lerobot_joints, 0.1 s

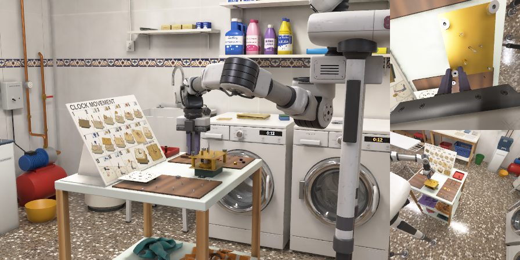R joints -68 110 90 123 73 80 -144, 640 38 83, 0 0 -100, -100 -1 0, 15. Torso joints 623. Base. Camera 53 1456 403, 37 -91 -16, -93 -38 0
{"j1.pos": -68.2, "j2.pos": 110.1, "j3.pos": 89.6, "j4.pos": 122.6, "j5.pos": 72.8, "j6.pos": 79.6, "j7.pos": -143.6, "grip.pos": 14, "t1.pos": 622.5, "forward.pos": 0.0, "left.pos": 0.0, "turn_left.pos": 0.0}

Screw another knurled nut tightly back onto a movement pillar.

{"j1.pos": -68.3, "j2.pos": 106.9, "j3.pos": 88.0, "j4.pos": 122.6, "j5.pos": 74.5, "j6.pos": 82.7, "j7.pos": -114.1, "grip.pos": 0, "t1.pos": 622.4, "forward.pos": 0.0, "left.pos": -0.2, "turn_left.pos": 0.0}
